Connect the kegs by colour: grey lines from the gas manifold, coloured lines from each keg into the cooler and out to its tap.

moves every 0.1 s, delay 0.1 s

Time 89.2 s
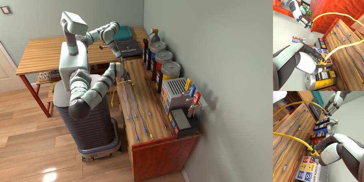C546 R485687454535594500503499600010t512527604i520550605m506550605e437647368 L472687505532593515456500590010t512474604i520451606m505451604e458663590

R499520507499481500500t504519493i499490497m499490496 L503520492500518501500t503482494i498510496m500506498
R508529506499483501500t504515495i499492498m499492497 L512529499500516501500
R515536506499487501500t504518494i498491497m499491496 L519536504499513501500t503480493i498512496m500507497
R521541506500492500500t503520492i498489495m499490495e529490516 L524541507499508500500t503477491i498513495m500508496
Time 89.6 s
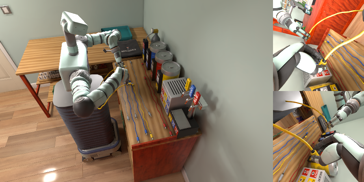C546 R489700457533594508478500598011t513527604i520551606m505550605e444645371 L477699503533594507479500598010t512474604i519451606m505451605e457683591

R525543506500496499500t503522491i498488495m499489495 L528543508500504499500t503476490
R528543506 L529543508
R529544507 L530543508e486538496
R530544508 L531544509e487535494
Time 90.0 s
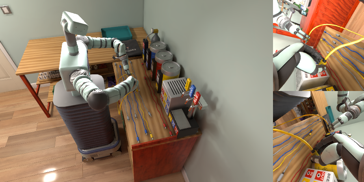C546 R501720460533594509474500597010t513527604i520551605m505550605e460644380 L491719506534594506483500599010t512473604i519451606m505451604e451702591

R531544508 L531544509e488530492
R531544508 L531544509e490526490
R532543509 L531543508e493521488
R532543509 L530543508e496518486
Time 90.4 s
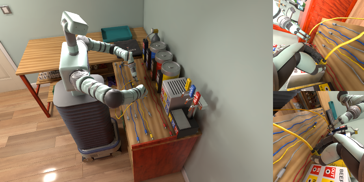C546 R516740463533594509474500597010t513527604i520551605m505550605e475656389 L505740509533594506483500599010t512473604i519451606m505451604e447713587

R531542508500500499500 L531542509e499515484
R531541508e516549517 L531540509e502512482
R530536508e511550516 L530536508
R528529507e507545516 L528528507
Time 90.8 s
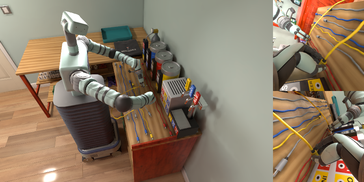C546 R530759466532594509474500597010t513527604i520551605m505550605e482676396 L519758512533594506483500599010t512473604i519451606m505451604e447719579

R524520506e505535516 L523519506
R517511505 L517510505
R511504504 L511503504
R505500502 L505500502
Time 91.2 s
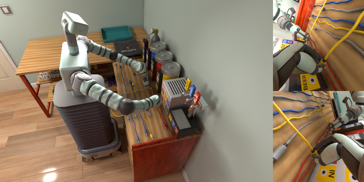C546 R538766468533594509474500597010t513527604i520551605m505550605e484687401 L528765514534594506483500599010t512473604i519451606m505451604e449719574

R502498501t501516494i498491497m500492496 L501498501t501483494i499510496m500505498
Rt501515495 Lt501484494
hold
L499498500
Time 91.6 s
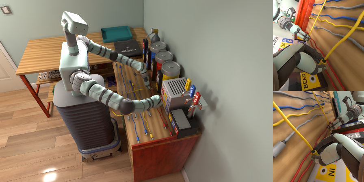C546 R539766468533594509474500597011t513527604i520551605m506550605e484687402 L528765514534594506483500598010t512474604i520451605m506451605e450719573

hold
hold
hold
R498497502
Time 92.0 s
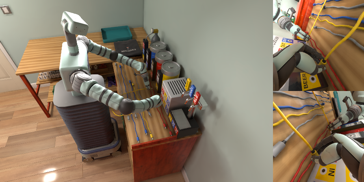C546 R539766468533594509474500597011t512527604i520550605m506550605e484687402 L528765514534594506483500598010t512474604i520451605m506451605e450719573

hold
hold
hold
R505498502500502501500 L506498501500497499500
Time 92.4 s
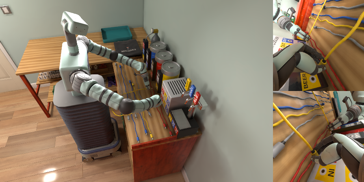C546 R539766468533594509474500597011t512527604i520550605m506550605e484687402 L528765514534594506483500598010t512474604i520451605m506451605e450719573

R512498503500503501500e502510510 L513498502501495499500
R515499503499504501500e502513511 L516498503501494498500
R514499503499504501500t502517494 L515498502500494498500t503483495
R511498503t502520493i498490497m499491496 L512498502
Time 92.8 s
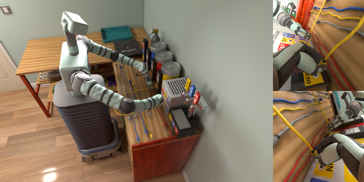C546 R545766469532595507480500598011t512527604i520550605m506550605e486691406 L535765515535593509475500597010t512474604i520451605m506451605e452717569

R509497503500501500500t501516494i499492497m499493496 L509498503500499499500
R506498503m499492497 L507498503
R505498502 L505498503
R506498502 L506498502
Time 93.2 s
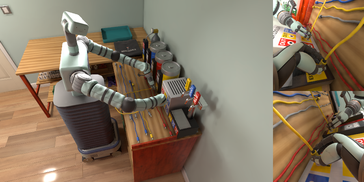C546 R549766470531595506480500598011t512527604i520551605m505550605e487692410 L539765516536593510474500596010t513474605i520451605m506451605e454715566

R507498502t502517494i498491497m500491496e500509510 L507498502t502480492m499507497
Rt502519493i498490496m500490495 L505499503t502478491i498512496m499508497
Rt502521492i498489496m500489495 Lt502476490i498513495m499509496
R502499501t501522491i498488495m499489494 Lt501477490
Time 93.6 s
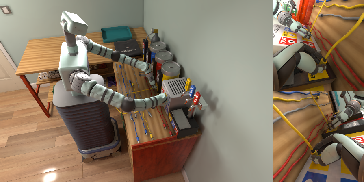C546 R550766470531595506480500598010t513527604i520551605m506550605e487694412 L540765516536593510474500597010t515473604i521450606m506451604e455713564

R501499501 L501499502
hold
hold
R500499500t500513496i498494498m500494497 L499499501t500487496i497508497m499505498
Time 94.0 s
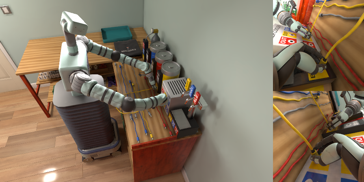C546 R550766470531595506480500598010t513527604i521550605m505550605e487695412 L540765516536593510474500597009t515473604i522450606m506451604e456713564

R498499500t500501500i500499500m500499500 L498499501t500499500i500501500m500501500
R497499500500499499500t500499500i500501500m500501500 L496500501501502500500t500501500i500499500m500499500
R495500499499496499500t500499500i500501500m500501500 L494500501501505500500t500501500i500498500m500498500
R490501497498491498500t500499500i500502500m500502500 L489501500502510501500t500501500i500498500m500498500
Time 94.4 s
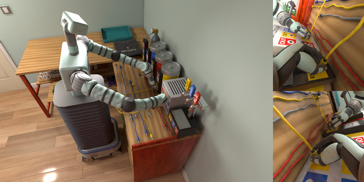C546 R550767470532595507478501597014t513525604i521552605m505551605e486694411 L540765516536593509477499597014t514475605i522449606m506450605e455714565

R486501496497487497500 L485502500504515502500t500502500i500497500m500497500
R487500497497487496500 L486501500504516501500
R490500498497489497500 L490500500503513501500
R494500499498493498500i500501500m500501500 L494499500502508501500t500499500i500498500m500499500
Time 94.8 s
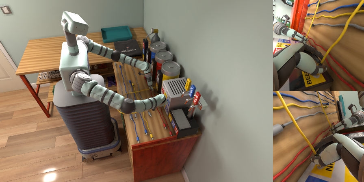C546 R545768468535593509459507591016t513525604i521554605m505553605e485695409 L534767516536593507500493600018t514477605i522446606m506447605e455714565

R497499500 Li499499499
Rm500501500 Lt499499500
Rm500501500
Ri499500500 Li499500500
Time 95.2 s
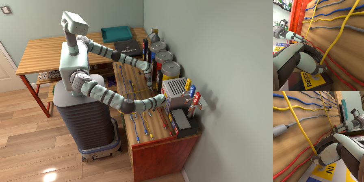C546 R545768468536593509458507591017t513525604i521554605m505554605e485695408 L534767515536593506501493600018t514476605i521445605m506446605e455713565

Lt499500500
L498499501
L498499502
Lm499499500
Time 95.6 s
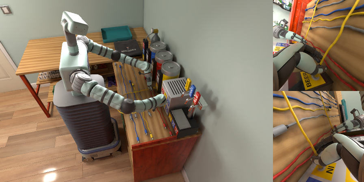C546 R545768468536593509458507591017t513525604i520554605m505554605e485695408 L534767516536593506501493600018t513476605i520445605m506446605e455713565

hold
L498498500
hold
Rt500504500i500495500m500495500 Lt500494500i500505500m500504500
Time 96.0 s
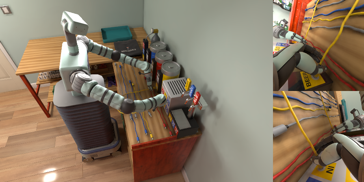C546 R545768468535593509458507591017t513525604i520554605m505554605e485695408 L534767516536593506501493600019t513476605i520445605m505445605e455714565

R498497500 L499498500
Rt500504500i500494500m500495500 L500499500t500494500i500505500m500504500
Rt500504500i500494500m500495500 Lt500495500i500505500m500504500
Rt500504500i500494500m500495500 Lt500495500i500505500m500504500
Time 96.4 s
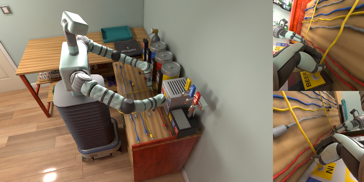C546 R545767468535593509458507591005t513530604i520548606m505548605e485695408 L534767515536593506501493600005t513469605i520452606m505451605e456713565

Rt500504500i500493499m500495500 Lt500495500i500505500m500504500
Rt500505500i500492499m500498500 Lt500500499i500506499m500504500
Rt500506499i500492498m500500499 Lt500500499i500507499m501500500
Rt500508498i498494498m500495498 Li499507499m500499500
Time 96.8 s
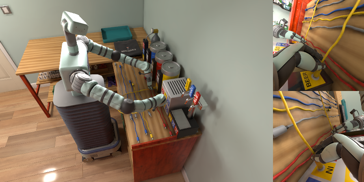C546 R544767468536593509458507591003t514529606i522544606m506546606e485695408 L534767515536593506501493600004t513471605i521455606m505453605e456713565

Rt501522491i495489495m499488494 Li499507498
R501499501t503533483i493483492m498483491 L500497501t500491497i498505498m500504498
R504498502t505537479i494481491m497482490 L503496502t501480493i497508496m500509496
R508498503 L508496503t503471487i495512494m499512494
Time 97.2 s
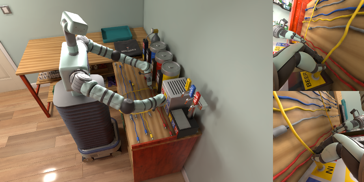C546 R545767468535593509458507591001t513530605i521543606m506544605e485695409 L534766516536593506501493600001t513471605i521459605m506455604e456713564

R512498504 L512497503t504466482i495515492m498513493
R514498505 L512498503t504465481i494515492m498515492
R513498504 L511499503
R510499503 L510498503
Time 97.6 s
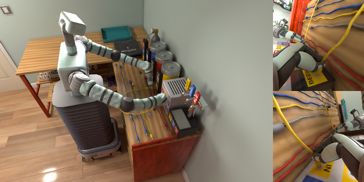C546 R546767469535593509458507591001t513530605i521543606m506544606e486696413 L536766516536593506501493600000t515466604i520458605m506454605e458710560

R510498502 L508497504i495517491
R510498501 L508497505
R511499500
R511500500t504536480 L509499505
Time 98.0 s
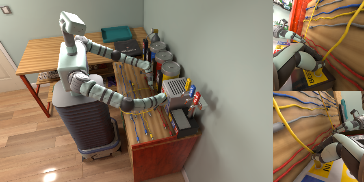C546 R547766469535593509458507590001t514530605i521543606m506545606e487696413 L537765516536593506502493600000t516465604i520457606m506453606e458710560

R511502501 L509500505
L510500504
R511500502 L510499503
R509500502 L507499502
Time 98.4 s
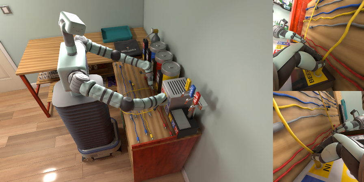C546 R546766469535593509458507590001t514530605i521543606m506544606e487696413 L537765516536593506502493600000t517465604i520457606m506453606e458710560

R503500501 L502499501m497518490
R500500500 L498499500
R499500500 L497499500
Li495519491
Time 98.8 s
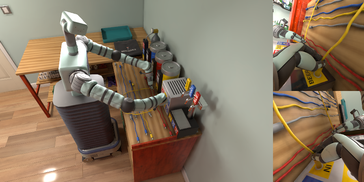C546 R546767469535593509458507591001t513530605i521543606m506544605e486695410 L536766516536593506501493600000t516465604i520457606m506454605e457712563

R502499500 L500498501
hold
Lt501472484i495517491m498515491
Lt501469481i494519490m498516490
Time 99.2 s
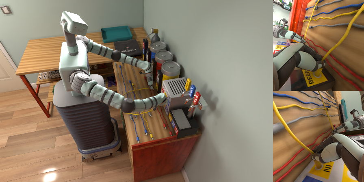C546 R546767469535593509458507591001t513530605i521543606m506544606e486695410 L536766516536593506501493600000t517466604i520457606m506454605e457712563

hold
L500498501t501469482i494518491
L499499501
hold
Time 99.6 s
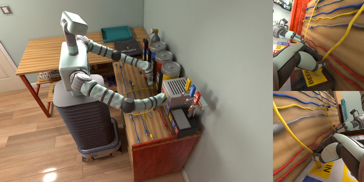C546 R546767469535593509458507591001t513530605i521543606m506544606e486695410 L536766516536593506501493600000t517465604i520457606m505455605e457712563

hold
hold
hold
hold
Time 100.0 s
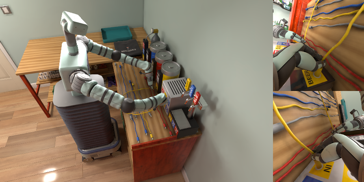C546 R546767469535593509458507591001t513530605i521543606m506544606e486695410 L536766516536593506502493600000t517465604i520457606m505455605e457712563

hold
hold
R500499500i494482491 L500498501t501470482m499516491
R498499499t502526488i496489495m499490494 L500497501t499480489i497510495m500509494
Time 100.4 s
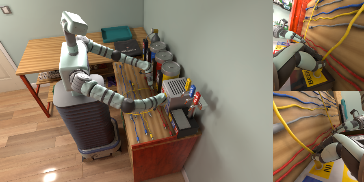C546 R546767469535593509458507591000t513530605i521543606m506544606e486695410 L536766516536593506502493600000t517465604i520457606m505455605e457712563

R498498499t500506497i499503499m500503498 L500496501t497498498i499496499m500498499
R497496499t499494499i500513500m499511499 L498494501t496510500i501486500m500490500
R493488499t499491500i501513499m498512500 L494486500t495513501i500486500m500490501
R489479499t499490500 L488477498t495513501i499489500m500491501
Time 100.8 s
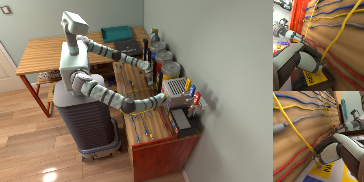C546 R545765469536593509458507591013t513527604i520553606m506553605e485693407 L536764516536593506501493600013t514473604i521447605m506447605e456712565

R486473498t500495501i500503500m500503501 L484473498500499500500t498506501i499496500m500497500
R487471498500502500500t500499500 L484472499500497500500t500501500i499500500
R488474499500507501500i500499500 L486477500499491500500m500501500
R488479500501512501500 L487484503499486500500i500501500
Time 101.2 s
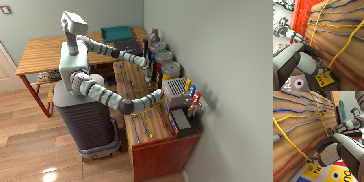C546 R540754468536593507463507593021t513523604i520556605m505556606e483685399 L530753515536593509494493600022t513478604i520444605m506443605e454712574

R489487501501518500500e497478489 L488491506498480500500t500499500
R490494502501523500500 L487496509498476499500
R490497503501526500500 L485498512499474499500
R487498504501526500500 L485498513499473500500
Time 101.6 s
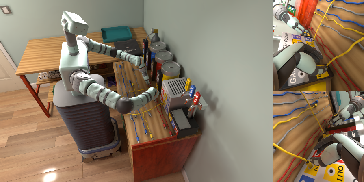C546 R536751468537593496495506600020t513523604i520556605m505556606e482674396 L524751519532593519461495592021t513477604i520444605m506444605e449715581

R485499504502525501500e500491500 L485498514498473500500
R485499504502524501500e495513492 L484499514498474499500
R487498503501526500500 L484499513499474499500
R488498503501527499500 L485499513499474500500
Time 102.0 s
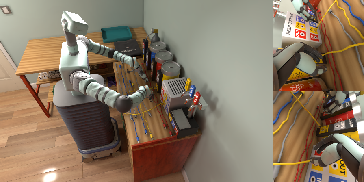C546 R530751469532593485533504594020t513523604i520556605m505556606e481676394 L517751526523593528428497569021t513477604i520444605m506444605e442721583

R488498503502527499500 L485499514499473500500
R488498503502527500500 L484499515499473500500
R487498503502526500500 L484498515499473500500
R487498503501526500500 L484499514499473499500
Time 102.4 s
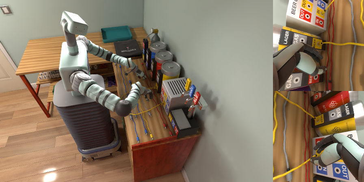C546 R524751470525594476567501574020t513523604i520556605m505556606e481683395 L511751532511594533406499535021t513477604i520444605m506444605e437728580

R487499502501527500500 L484499514499473499500
R487498503501527499500 L485499514499473500500
R488499503501526500500e509509520 L486499513499473500500
R490499502501525500500 L487499512500474500500
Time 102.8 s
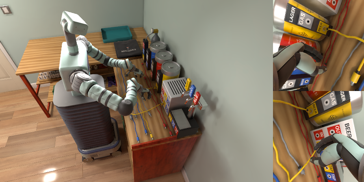C546 R518751471512595470593500537020t513523604i520556605m505556606e484688402 L504751539497595532401500489020t513477604i520444605m506444605e432736571

R492498501501523500500 L490499510500477500500
R494498501500520500500 L492499506500481500500
R496499501500513500500 L495500503500487500500
R498499500500507500500 L497500501500493501500
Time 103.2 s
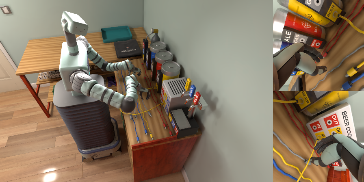C546 R516751471504595469599500514020t513523604i520556605m505556606e487691409 L501751542490595530406501466020t513477604i520444605m506444605e429740560

Le502498499
L499499500500500500500
hold
hold
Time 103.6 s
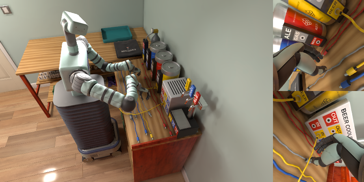C546 R516751471503595468599500512020t513523604i520556605m505556606e487691409 L501751542488595530407500464020t513477604i520444605m506444605e429740560

hold
hold
hold
L500499499
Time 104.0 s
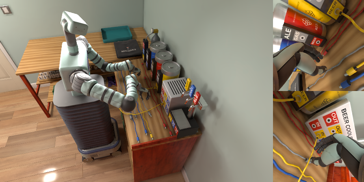C546 R516751471503595468599500512020t513523604i520556605m505556606e487691409 L501751542488595530407500464020t513477604i520444605m506444605e429740560

hold
hold
hold
B500498500
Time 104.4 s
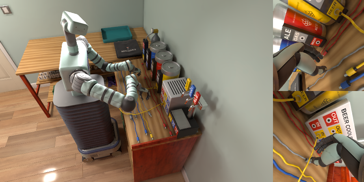C546 R516751471503595468599500512020t513523604i520556605m505556606e487691409 L501751542488595530407500464020t513477604i520444605m506444605e429740560

B500490500
B500478500
B500466500
B500455500
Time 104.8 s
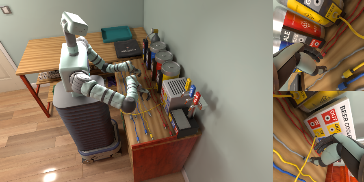C546 R518750464504595468599500512020t513523604i520556605m505556606e489691400 L503751535489595529407500464020t513477604i520444605m506444605e431740551

B501447501
B501441501
B500438500
B500437500
